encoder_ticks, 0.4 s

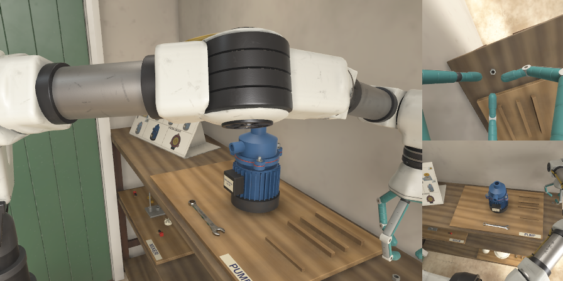R joints 105 37 -118 58 109 -76 -115, 730 -413 41, 0 0 -100, -66 75 -1, 39, tips 0 -27 169, 20 12 168, -23 13 168. Torso joints 300. Camera 176 -743 460, 40 86 -31, 91 -42 1
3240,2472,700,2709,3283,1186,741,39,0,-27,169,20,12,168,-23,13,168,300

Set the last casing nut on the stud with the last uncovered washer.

3229,2470,702,2706,3280,1193,740,24,0,-20,166,16,9,166,-15,8,167,300
